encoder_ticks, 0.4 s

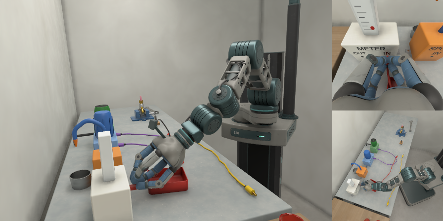R joints -40 42 47 89 29 -5 161, 786 -82 61, 64 -51 -57, -76 -30 -58, 4, tips 0 -8 157, 10 0 158, 0 15 157, -18 0 157. Torso joints 582. Base. Camera 1235 366 391, -79 -58 -21, -58 81 -6
1594,2527,2582,3066,2382,1993,3874,4,0,-8,157,10,0,158,0,15,157,-18,0,157,582,0,0,2048

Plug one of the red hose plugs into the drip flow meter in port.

1593,2529,2576,3074,2374,2001,3871,3,0,-10,156,10,0,156,0,14,156,-16,0,156,582,0,0,2049
